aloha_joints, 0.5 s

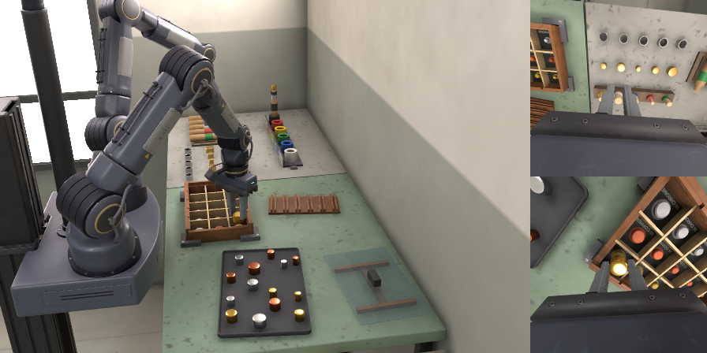R joints -40 57 2 96 -24 44 16, 381 99 63, 0 0 -100, -71 71 0, 29. L joints 43 11 0 97 -17 58 -36, 324 518 185, 0 0 -100, 0 100 0, 14. Torso joints 577. Base. Camera 291 -1314 840, 11 90 -43, 99 -13 -3
[0.757, 0.197, -0.006, 1.699, -0.296, 1.017, -0.634, 0.13, -0.706, 0.997, 0.027, 1.667, -0.417, 0.759, 0.280, 0.26, 0.577, 0.000, 0.000, 0.000]

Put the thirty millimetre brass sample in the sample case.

[0.757, 0.197, -0.006, 1.699, -0.296, 1.017, -0.634, 0.13, -0.704, 1.023, 0.019, 1.668, -0.424, 0.730, 0.285, 0.00, 0.577, 0.000, 0.000, 0.000]
